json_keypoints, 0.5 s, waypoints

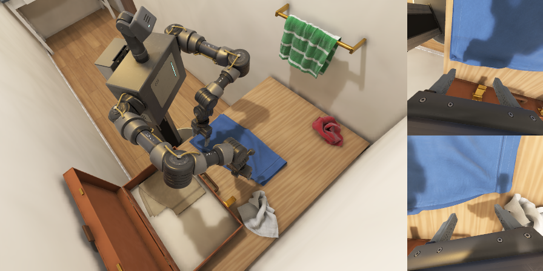R 573 -232 870, 4 8 -100, 97 -22 2, 85. L 312 -121 876, -12 -29 -95, 92 -39 0, 85. Base. Camera 677 -584 1927, -29 40 -87, 92 37 -14
{"right": {"points": [568.1, -241.3, 989.9, 521.9, -220.2, 869.2, 624.2, -243.8, 871.6]}, "left": {"points": [326.2, -85.6, 990.4, 360.3, -141.1, 876.7, 263.5, -99.9, 876.2]}, "base": [0.0, 0.0, 0.000]}

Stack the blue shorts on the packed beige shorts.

{"right": {"points": [531.1, -268.8, 1015.2, 496.7, -233.0, 895.8, 586.8, -266.1, 898.6]}, "left": {"points": [381.8, -32.2, 1029.0, 416.3, -76.1, 911.5, 325.9, -32.9, 911.6]}}
